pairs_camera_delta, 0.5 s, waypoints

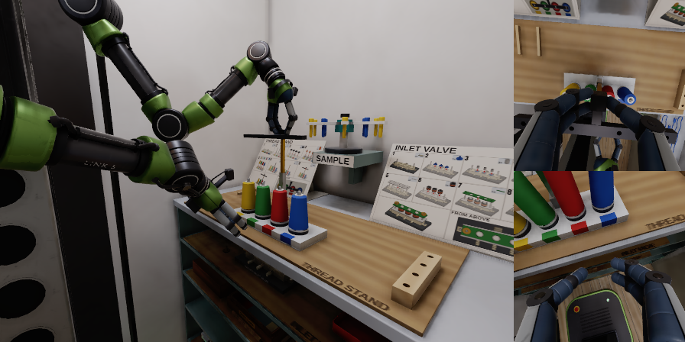R -56 135 598, 54 70 46, 48 19 -85, 32, tips 0 -25 146, 12 24 147, -12 24 146. L 83 -127 748, 12 95 30, 64 16 -76, 16, tips 0 16 145, 12 -17 146, -12 -17 146. Base. Camera 327, -1 -98 -18

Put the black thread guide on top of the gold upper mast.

R: position x=+0 y=+0 z=+0 grip=-1 thumb thumb_x=+0 thumb_y=+1 thumb_z=+0 index index_x=+0 index_y=+0 index_z=+0 middle middle_x=+0 middle_y=+0 middle_z=+0 | L: position x=+0 y=+4 z=+0 rotation rx=+0.1 ry=+0.0 rz=+0.2 grip=-15 thumb thumb_x=+0 thumb_y=-23 thumb_z=-11 index index_x=+0 index_y=+22 index_z=-10 middle middle_x=+0 middle_y=+22 middle_z=-10 | base forward=+0 left=+0 turn_left=+0.0
